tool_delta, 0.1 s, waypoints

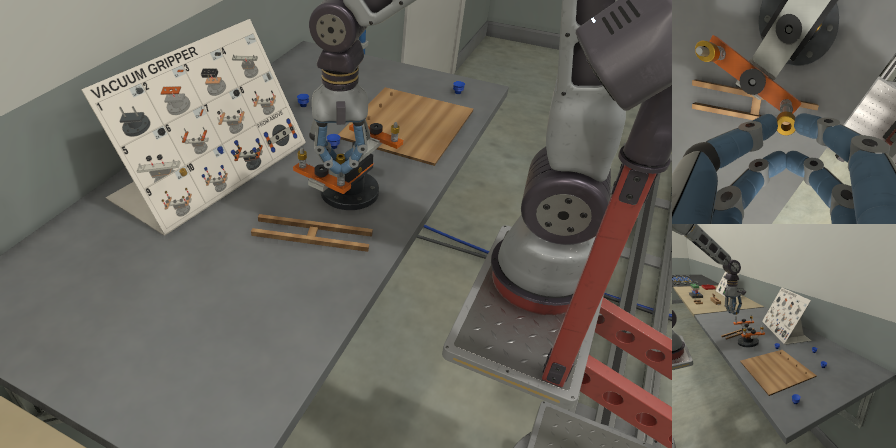R 7 583 860, 0 100 0, 100 0 3, 12, tips 19 -12 146, 18 16 146, -18 7 146, -18 -4 147. Base. Camera 750, 0 65 76, 100 0 0

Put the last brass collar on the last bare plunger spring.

R501500511500500500488t500508497i500489496m500486494r500514493 B500500500
